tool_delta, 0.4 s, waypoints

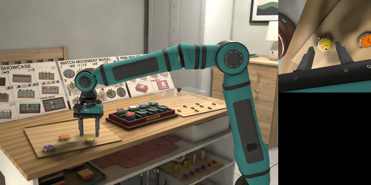R -200 439 1097, 0 100 0, -100 0 9, 54. Base. Camera 485, 0 23 97, 100 -1 0

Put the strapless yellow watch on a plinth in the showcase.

R500500519 B500500500
